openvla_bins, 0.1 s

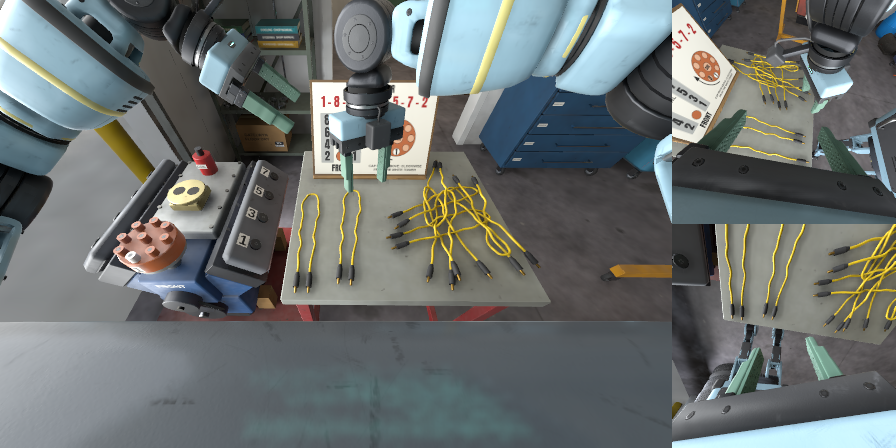R 56 -84 423, 7 73 67, 91 -32 25, 60. L -81 -201 386, 77 39 51, 0 79 -61, 100. Base. Head 0 52. Camera 1415, 0 -62 -79

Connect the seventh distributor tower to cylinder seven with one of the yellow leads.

125 142 141 117 138 136 139 128 128 128 128 128 128 232 128 128 128 128 128
